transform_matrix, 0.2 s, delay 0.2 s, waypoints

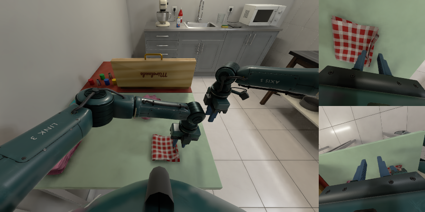R 482 -224 942, 0 1 -100, -100 0 0, 30. L 403 -89 838, 0 15 -99, 0 -99 -15, 32. Base. Head 0 43. Camera 112 0 1348, 73 0 -68, 0 -100 0
right matrix: 0.000 -1.000 -0.002 0.482 -1.000 0.000 0.008 -0.224 -0.008 0.002 -1.000 0.942; gripper: 0.030
left matrix: 1.000 0.000 -0.003 0.403 0.000 -0.989 0.145 -0.089 -0.003 -0.145 -0.989 0.838; gripper: 0.032
base: 0.000 0.000 0.000
head: -0.001 0.752

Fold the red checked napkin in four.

right matrix: 0.000 -1.000 -0.001 0.482 -1.000 0.000 0.008 -0.223 -0.008 0.001 -1.000 0.942
left matrix: 1.000 0.000 -0.004 0.403 0.000 -0.996 0.093 -0.083 -0.004 -0.093 -0.996 0.851; gripper: 0.038
base: -0.001 0.000 0.000
